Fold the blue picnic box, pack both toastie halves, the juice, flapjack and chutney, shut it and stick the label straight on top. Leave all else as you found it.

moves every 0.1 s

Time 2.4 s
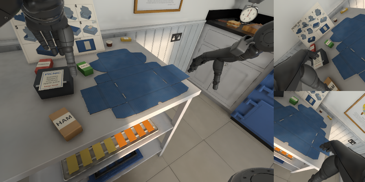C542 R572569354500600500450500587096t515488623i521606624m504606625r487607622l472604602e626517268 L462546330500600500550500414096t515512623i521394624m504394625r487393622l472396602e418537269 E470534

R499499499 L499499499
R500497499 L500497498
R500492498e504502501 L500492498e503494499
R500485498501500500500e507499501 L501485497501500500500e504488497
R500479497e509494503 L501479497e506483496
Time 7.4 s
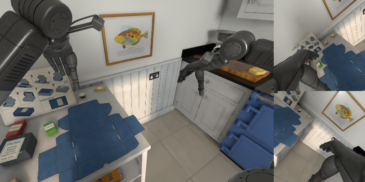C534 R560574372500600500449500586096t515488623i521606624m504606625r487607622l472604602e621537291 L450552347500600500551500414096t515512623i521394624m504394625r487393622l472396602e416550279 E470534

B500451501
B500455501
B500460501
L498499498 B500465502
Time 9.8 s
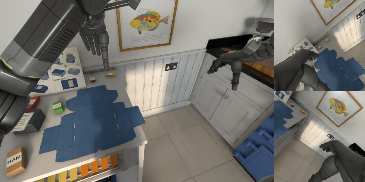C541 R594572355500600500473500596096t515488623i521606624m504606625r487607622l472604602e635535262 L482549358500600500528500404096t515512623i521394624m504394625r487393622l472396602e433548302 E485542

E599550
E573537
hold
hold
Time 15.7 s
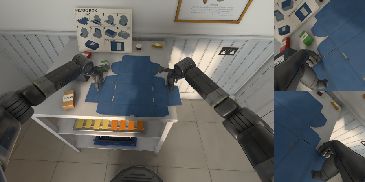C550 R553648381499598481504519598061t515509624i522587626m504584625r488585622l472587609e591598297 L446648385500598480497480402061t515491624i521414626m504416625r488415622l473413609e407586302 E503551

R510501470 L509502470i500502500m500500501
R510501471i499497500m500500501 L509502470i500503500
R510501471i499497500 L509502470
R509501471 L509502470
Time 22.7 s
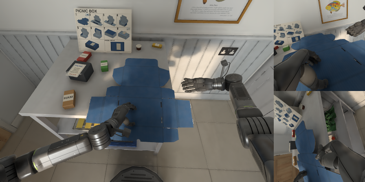C550 R568631372403499476481567572000t537580593i521557626m504555625r488555622l472557609e597599293 L499648332551581530496537407060t517491624i521416626m504416626r487414622l473413609e401615263 E503551

R493507504 L499506497518500499500t497500501r499499500
R490505504 L499506497518500499500
R482505504 L500506498518499499500r499500500
R471504503 L500506499514499500500t496500500
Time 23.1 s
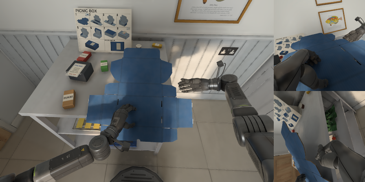C550 R563633374403499476481567572000t537580593i521557626m504555625r488555622l472557609e595599294 L499648331552571548496558419060t516491625i521416626m504416626r487414621l473413609e404620250 E503551

R461502503 Lt498501500
R453501503 Lt499496499i500503499m500502499r500502500
R449500504 Lt500491499i500506499m500503499
R450500504e485512496 Lt500490499
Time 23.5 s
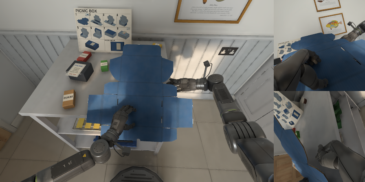C550 R546634374403499476481567572000t537580593i521557626m504555625r488555622l472557609e589606291 L499648331552568552496563422056t517489624i521419625m504417625r487413621l473413609e406621247 E503551

R451500504e485509498 Lt499493499i500501500m500501500
R461500503 Lt497498500i500498501m500499501r500502500
R479500501 Lt497502500i500497500
Rt497503500 L499503503501500500500t497504500i500497500m500499500
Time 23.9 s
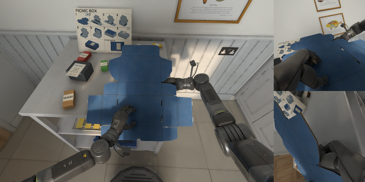C550 R531634375403499476481567572000t537580593i521557626m504555625r488555622l472557609e584609290 L499648331552567553496563422049t518482624i521419625m504417626r487414621l473413609e407621246 E503551

Rt497503502 Lt497505501
Rt496505500 L500503502t497505501m500499500
Rt496503501 Lt496506501i500499500
R501500501t496502497
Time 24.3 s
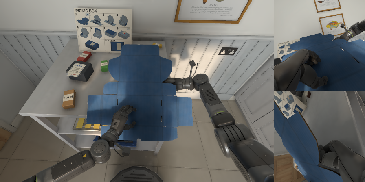C550 R531634375403499476482567572000t536582597i520558626m504555625r488555622l472557609e584609290 L499648331552567553496564423051t519482624i521417625m504416625r487414621l473413609e407621246 E503551

Rt498501495 L500502504496499500500t497507500
Rt499501495 L500502506488499501500
Rt498502496 L500502507482500501500
Rt496502498 L499503507478500501500
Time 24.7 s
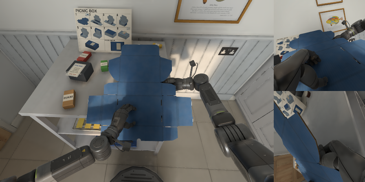C550 R531634375403499476482567572000t536581594i520557626m504555625r488555622l472557609e584609291 L499648332552573545497554416055t518486624i521417625m504416625r488414621l473413609e405620252 E503551

Rt496502500 L499504507478501501500e490483540
Rt496501502 L500505506478501502500e492483540
Rt496502502 L500507505478501502500t499502500i500499500r498501502e495484536
Rt496502502 L501510505477500501500e498486532
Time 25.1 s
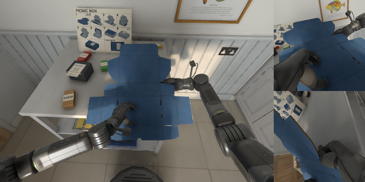C550 R531635375403498476481567572000t535581596i520558626m504555625r488555622l472557609e584609291 L499647333551583525497531405058t516489624i521417625m504416626r489414620l473413609e401614265 E503551

R499497500502499499500t496501503 L501511503479501501500
R499495498505498497500t496500503i501494499m499498500 L501512501483501501500r497502503
R499492494510496495500t495499502i501495499m499495499 L501513499487501500500
R499489490514494493500t495499500m500492497r500497499 L501513498491501500500
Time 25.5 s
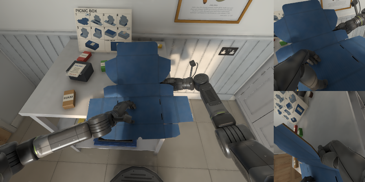C550 R531634374403501475481564574000t535581598i520559627m504557627r488557622l472557609e585610289 L499647334550586512497516401059t515491624i521416625m504416626r490414620l473413609e401610273 E503551

R499487488517493492500m501490495r500495498 Lr496503504
R498485487518492491500m502488493r500493497
R498486487518492491500m502489493r500493497
R496489486517491490500 Lr495501503
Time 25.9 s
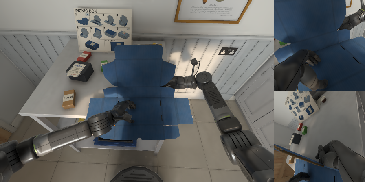C550 R531629369407519468479545587000t535580597i520558626m505548622r487551620l472557609e589611285 L498648334549587509496513401060t515491624i521416625m504416626r488416623l473413609e401610273 E503551

R497497485516491489500t503500500i501496499m499508505r500503502
R498496484517491490500t502500500m497516507r500505502
R499496484517491491500t500499500m496517507 Lr496499501
R498497485517491491500t498499501m498505502
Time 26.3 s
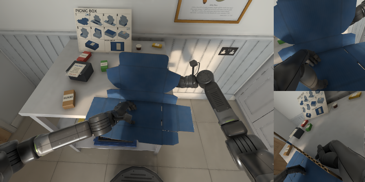C550 R531628363415537464474529592000t538580597i521557626m504558627r487554621l472557609e593612281 L499648334550586509496512401060t515491624i521416625m504416625r488417623l473413609e401610274 E503551

R497498485517491490500t497499501m501495499 Lr496498500
R497501484516491490500m502492497
R497503483516490490500 Lr496498500
R497504483515490490500t497499501
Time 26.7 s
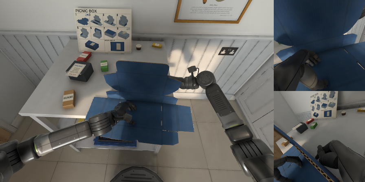C550 R530629356427558465463510592000t537579597i521557626m504556626r487555621l472557609e596613278 L499648334550586508495512401060t515491624i521416625m504416625r487416622l473413609e401610274 E503551

R497505483515490490500i500496499 L498509499r496498501
R497508484515489489500i500494498m500498500 Lr496498501
R497511485515489489500i500492497
R498512487514489489500i500491497m500499500 Lr496498501
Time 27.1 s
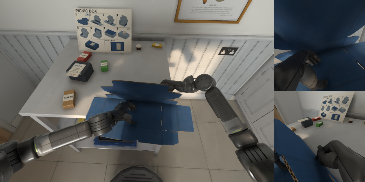C550 R530632350441575469451497587000t536579598i521555625m504554626r487555621l472557609e599613274 L499648334550586508495512401060t515491624i521416625m504416626r487415621l473413609e401610274 E503551

R498511490511491491500i500491497
R498507494507494494500i500493498m500501500
R499504497503497497500i499495499
Ri499498499
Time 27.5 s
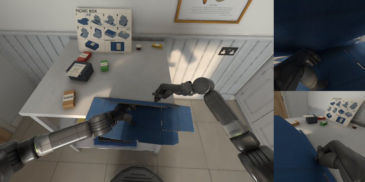C550 R530635347451583474443492581000t537578598i521552625m504554626r487555621l472557609e600613273 L499648334550586508495512401060t515491624i521416625m504416625r487415621l473413609e401610274 E503551

Rt498501500i499500500
Ri500502500
R500500502i501503500
R500499504498502502500i502503500
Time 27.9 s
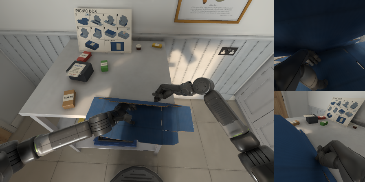C550 R530635347451583473442492581000t536579598i520555625m504555626r487555621l472557609e600613273 L499648334550586508495512401060t515491624i521416625m504416625r487415621l473413609e401610274 E503551

R500496507494504505500i503502501
R501492510489508508500i503500501
R502489513487510510500i502497501
R502488514486511511500i500495500m500499499
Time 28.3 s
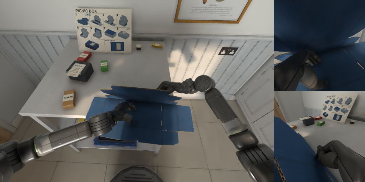C550 R530633350441575469451498587000t537578598i523557627m504555626r487555621l472557609e599613274 L499648334550586508495512401060t515491624i521416625m504416625r487415621l473413609e401610274 E503551

R501490515485511511500i498492498
R501493516484511510500i498490497
R502497517484510509500
R502499518484509509500i499492497
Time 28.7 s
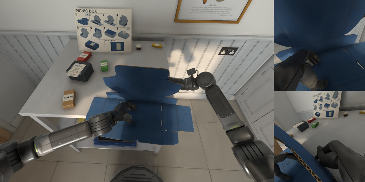C550 R530629356427558464463511592000t537577599i521555627m504554625r487555621l472557609e596613278 L499648334550586508495512401060t515491624i521416625m504416625r487415621l473413609e401610274 E503551

R502499517484509510500
R502500517484510510500i499493498m500500501
R502501516484510509500i499494498
R502503516483509509500t498500500
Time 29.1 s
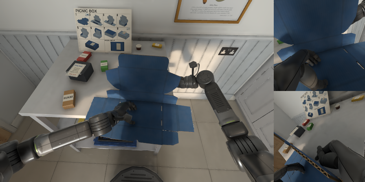C550 R530629363416539463473527592000t536577599i520553626m504554626r487555621l472557609e593612282 L499648334550586508495512401060t515491624i521416625m504416625r487415621l473413609e401610274 E503551

R501505516483509509500t498500500
R501507516483509508500t498500500 Lr497498502
R501508515483509508500t498499501
R501508514483508508500
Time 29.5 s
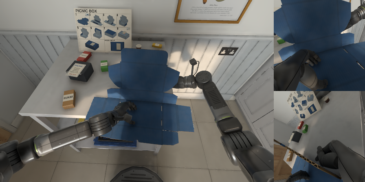C550 R531630368409523466478544587000t536576599i520551625m504554626r487555621l472557609e589611285 L499648334550586508495512401060t515491624i521416625m504416625r487415622l473413609e401610274 E503551

R507509514482508508500
R516510514482508509500
R531509512484507507500 Lr496498501
R544507507489505505500
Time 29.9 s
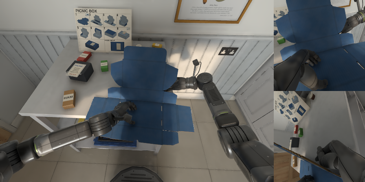C550 R537633374404503474481563575000t536576599i520551625m504554626r487555621l472557609e587609290 L499648334550586508495512401060t515491624i521416625m504416625r488415622l473413609e401610274 E503551

R554502503494503503500t498500500
R558499500
R553497496502500499500 Lr496497500
R541496491507498496500
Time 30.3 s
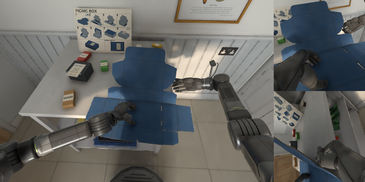C550 R558633374403499476482566573000t536576599i520550625m504554626r487555621l472557609e593602293 L499648334550586508496512401060t515491624i521416625m504416625r487415622l473413609e401610274 E503551

R528496485511497494500 L498503500
R517496481515496493500 L498491500
R511497478518496492500e520514468 L497481502497501500500r497498501
R508496477519496491500 L497474505499503501500r500500501
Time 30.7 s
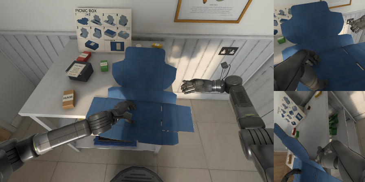C550 R567633367405513473484553583000t536576599i520550625m504554626r487555621l472557609e601605283 L499645333550587506495509401060t515491624i521416625m504416625r484413622l473413609e400609275 E503551

R509494476519495491500 L495477510500508504500r503502500
R509495475519495492500 L493483516500513507500
R509495476519495492500 L491487523500517508500
R509496476519496492500 L490488525501518509500
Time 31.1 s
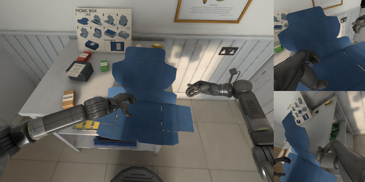C550 R571632358409531473483531593000t536576599i520550625m504554626r487555621l472557609e607609271 L496638339543590499479508403060t515491624i521416625m504416625r487415622l473413609e398600284 E503551

R509495477519496492500 L490488525501519509500
R509496475519495492500 L490488524501519509500
R506496480515496494500 L492490519501515507500
R503497488508498497500 L495494510
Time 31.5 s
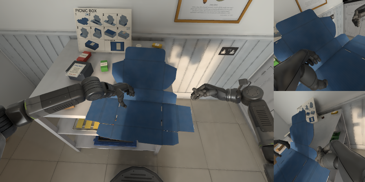C550 R575631349415547478480510597000t536576599i520550625m504554626r487555621l472557609e611611260 L492634349531595491456506411060t515491624i521416625m504416625r487415622l473413609e397588293 E503551

L499498502
hold
R499499500500500500500
L499499499
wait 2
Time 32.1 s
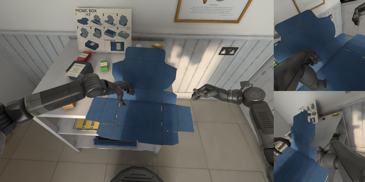C550 R575631349415548478480507598000t536576599i520550625m504554626r487555621l472557609e611611259 L492634349530595491454506411060t515491624i521416625m504416625r487415622l473413609e397588294 E503551

L498499498
hold
hold
hold
B499500500
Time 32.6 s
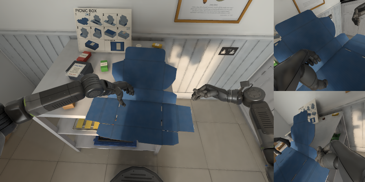C550 R575631349415548478480508598000t536576599i520550625m504554626r487555621l472557609e611611259 L492634349530595491454506411060t515491624i521416625m504416625r487415622l473413609e397588293 E503551

B491501501
B477503502
B466504502
B464504502
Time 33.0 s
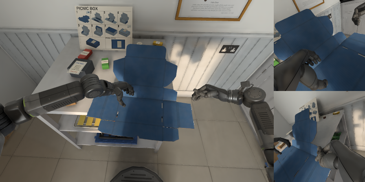C551 R575632347415548478479508598000t536576599i520550625m504554626r487555621l472557609e611611253 L491634347530595490454505411060t515491624i521416625m504416625r487415622l473413609e395587288 E503551

B475503502
hold
R501504509
hold
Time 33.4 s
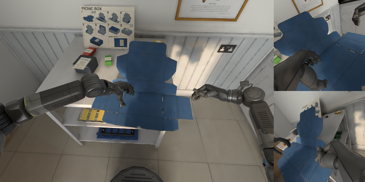C550 R575631350415548479480507598000t536576599i520550625m504554626r487555621l472557609e612611262 L492633351530595491454506411060t515491624i521416625m504416625r487415622l473413609e397588296 E503551

hold
hold
hold
hold
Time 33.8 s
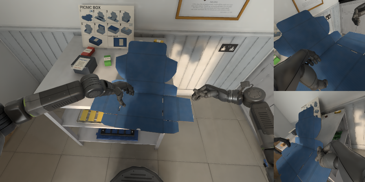C550 R575631348415548478480507598000t536576599i520550625m504554626r487555621l472557609e611611258 L492634349530595491454506411060t515491624i521416625m504416625r487415622l473413609e396588293 E503551

hold
hold
hold
hold
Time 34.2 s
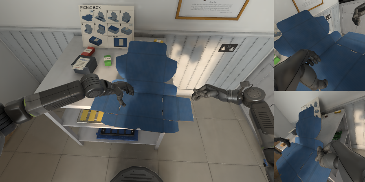C550 R575631349415548478480508598000t536576599i520550625m504554626r487555621l472557609e611611259 L492634349530595491454506411060t515491624i521416625m504416625r487415622l473413609e397588293 E503551

R490501479508499496500 L503503503503509503500t500495500i500505500m500504500r500504500l500505500
R480504459515497492500 L508507507505518506500t500489499i500506500m500503499r500506500
R474508447519496490500 L511508510506523507500t500498500i500502500m500502500r500501500l500501500
R473509449520497491500 L511508510507523507500t500494500i500504500m500503500r500502500l500501500
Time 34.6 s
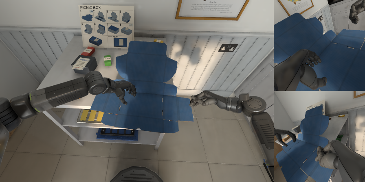C550 R571633339419556483477497597000t536576599i520550625m504554626r487555621l472557609e612614244 L493636351524597490441506420049t515484624i521421625m504419625r487419622l473418609e400586298 E503551

R470512451520497491500 L510509511507523507500t500502500i500500501m500501500
R469513453520496491500 L510510510507523508500t500501500m500501500
R467514454519496490500 L510510511507523508500i500499500
R466516455519496490500 L510510510507523507500
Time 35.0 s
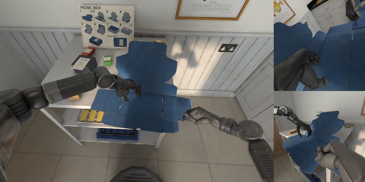C550 R560638321428569497471473592000t536576599i520550625m504554626r487555621l472557609e605618221 L497640356511599493418505443049t515485624i521421626m504421625r487420622l473418609e408584305 E503551

R464518457519496490500 L509510509506521507500
R463520459520496491500 L508511508505519506500
R462522461520496491500 L504513505503512504500
R462523463520496490500 L501516502
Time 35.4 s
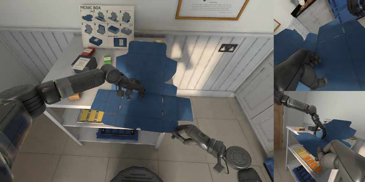C550 R544647303438577516461452579000t536576599i520550625m504554626r487555621l472557609e593617201 L501645360500600499405500469049t515485624i521421625m504421625r487420622l473418609e416584309 E503551

R461525465519496490500 L499518500
R460526467519496490500 L500517500
R459527470520496490500e464491473 L499511500
R461526474519497491500e476491480 Li499498500
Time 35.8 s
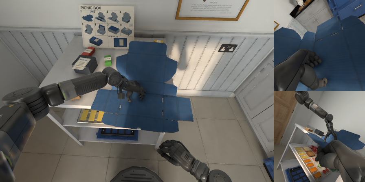C550 R532656292446578532451441564000t536576599i520550625m504554626r487555621l472557609e578614189 L501649361501600500405501469049t515486624i522422625m504422625r487420622l473418609e418587309 E503551

R475518484512498494500e490494489
R490508495 Lt500500501
hold
Li500498501m500499501
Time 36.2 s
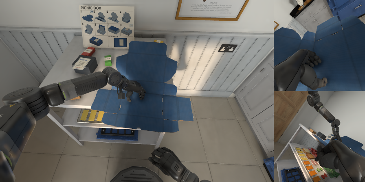C550 R523662287451576542446436554000t536576599i520550625m504554626r487555621l472557609e575613186 L501649361500600500405500469049t515486624i521422625m504421625r487420622l473418609e418586310 E503551

L498510499500500500500
Li500497501
Lm500498500
hold
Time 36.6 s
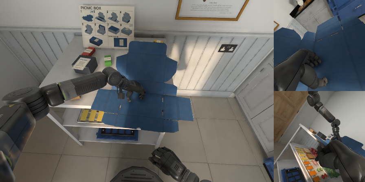C550 R523662287451576542446436554000t536576599i520550625m504554626r487555621l472557609e575613186 L501649361500600501405501469049t515486625i521422626m504421625r487420622l473418609e418586310 E503551

Li500496500
R501500502
R501501503 Lm500501500
Li500496500
hold
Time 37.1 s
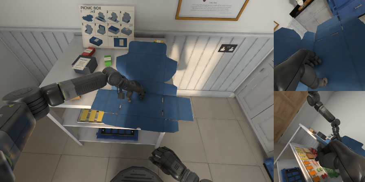C550 R523663287451576542446436554000t536576599i520550625m504554626r487555621l472557609e575613187 L501649361500600500405500469050t515486625i521422625m504420625r487420622l473418609e418586310 E503551

R500499501 Li500496500
hold
Rt499498503i501501501m500501500
Rt499482517i502523504m500514502r500505501l500501500
Rt493435528i502553498m499540501r499524503l497512502 Lm500501500
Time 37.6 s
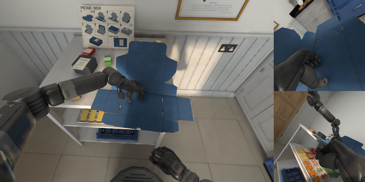C550 R523662287451576542446436554000t536567609i521564628m504563627r487558622l472558609e575613187 L501649361500600500405500469051t515486625i521420625m504420625r487420622l473418609e418586310 E503551

Rt488406515i502570484m500557492r499553496l492535498 Li500498500
Rt486414493i500553480m500555484r500564484l496556483 Lt499500500
Rt486446481i499526485m501533485r502545484l499548478 Li500499500
Rt491476485i499510492l501528481 Lm499502500
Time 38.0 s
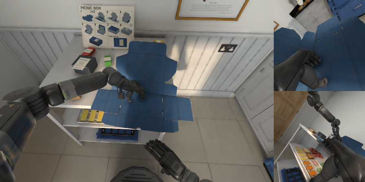C550 R523662287451576542446436554096t519469612i521627610m504624613r487624610l467616593e575613187 L501649361500600500405500469051t515486624i521420625m504420625r487420622l473418609e418586310 E503551

Rt494491492m500508494r501510493l504510490
Rm500506496l502506492 Lt499499500
R493509504501501500500l502504495e498504504
R482526510503503500500e493512513 Li501500500
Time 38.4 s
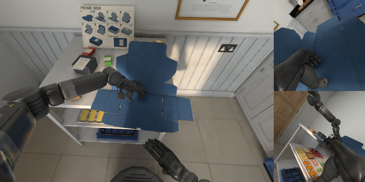C550 R522665288451576543446435554096t515464606i521630607m504630608r488631605l470623585e575614187 L501649361500600501405500469051t515486624i521420625m503421625r487420622l473418609e418586310 E503551

R473538517504505499500e486519521 Lm501500500
R470541522503505499500e473521524
R471531529502504499500e469521528 Lt499498500
R471518539e477521535
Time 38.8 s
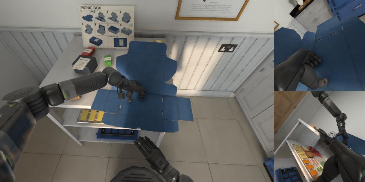C550 R510679297454574549449433554096t515463606i521630607m504630608r488631604l469625584e566622196 L501649361500600500405500469051t515486624i522419625m504421625r487420622l473418609e418586310 E503551

R477500540
R485483529 Li499501501m500500501
R492472513499500499500 Li499502501
R495467504498500498500
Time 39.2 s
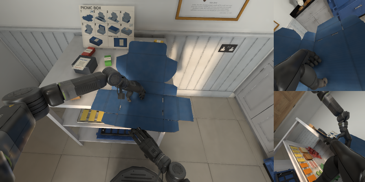C550 R505673306455575548448434555096t515463606i521630607m504630608r488630605l469625584e567626205 L501649361501600501405501469051t515486624i521420626m504421626r487420622l473418609e418586309 E503551

R496466501497500498500
R495467504498500498500r500501499e515499503
R495469508498500498500l500503496e484501495 Lm500499500
R496472512497500497500l500504495e468502494 Lt499497501i500501500
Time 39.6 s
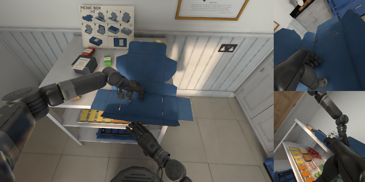C550 R502661307457578545447438557096t515463606i521630607m504630608r488631604l470621589e573626206 L501649361501600501405501469051t515487624i521421626m504421626r487420622l473418609e417586309 E503551

R499471519495500495500e466505503
R501472526494500493500e473508516 Lt499497500i500501499
R506478530492500492500l499505493e483511528 Li500502499
R508485531491500492500l499506492e493512536 Lt500498500
